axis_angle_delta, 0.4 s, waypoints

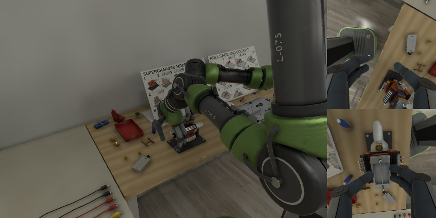R 396 -71 923, -3 0 -100, -94 35 3, 32, tips 0 -25 144, 12 24 146, -12 24 146. L 321 126 952, 0 0 -100, 100 -4 0, 51, tips 0 35 145, 12 -33 147, -12 -34 147. Base. Camera -36 601 1421, 55 -68 -50, -79 -61 -3

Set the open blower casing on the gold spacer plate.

right position: 0.0 0.0 -0.9; gripper: 1.7; thumb: 0.0 2.7 -1.0; index: 0.0 -2.4 -1.0; middle: 0.0 -2.5 -1.0
left position: 0.0 0.0 0.0; gripper: 5.1; thumb: 0.0 0.0 0.0; index: 0.0 0.0 0.0; middle: 0.0 0.0 0.0
base: 0.0 0.0 0.0
